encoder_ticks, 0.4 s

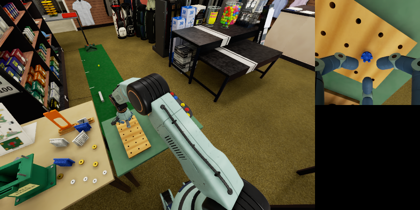R joints -22 53 75 -4 46 15, 542 235 58, -1 0 -100, 98 18 -1, 34, tips 0 -25 132, 21 12 133, -22 13 133. Torso joints 285. Base. Camera 46 184 773, 62 -22 -76, -34 -94 0
1793,2652,2901,2006,2570,2214,34,0,-25,132,21,12,133,-22,13,133,285,0,0,2048

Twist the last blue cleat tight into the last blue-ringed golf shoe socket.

1793,2665,2895,2005,2563,2112,33,0,-24,132,21,12,133,-22,13,133,285,0,0,2048
